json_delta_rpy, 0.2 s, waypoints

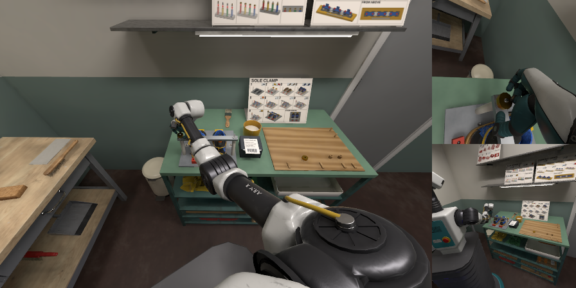R 687 -192 150, 0 0 -100, 91 41 0, 27, tips 16 18 107, 16 76 107, 7 44 75, -10 40 66, -21 39 60. Base. Head -30 45. Camera 64 -44 710, 61 -35 -71, -50 -87 0

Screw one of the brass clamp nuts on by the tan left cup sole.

{"arm": {"position": {"x": -0.2, "y": 0.0, "z": 0.3}, "rotation": {"roll": 0.1, "pitch": 0.1, "yaw": 3.5}, "thumb": {"thumb_x": -0.2, "thumb_y": 0.3, "thumb_z": -0.1}, "index": {"index_x": -0.1, "index_y": 0.0, "index_z": -0.1}, "middle": {"middle_x": 0.0, "middle_y": 0.0, "middle_z": 0.1}, "ring": {"ring_x": -0.1, "ring_y": 0.7, "ring_z": -0.5}, "little": {"little_x": 0.2, "little_y": 0.0, "little_z": 0.1}}, "base": {"forward": -0.1, "left": -0.1, "turn_left": 0.0}, "head": {"pan": 0.1, "tilt": 0.0}}
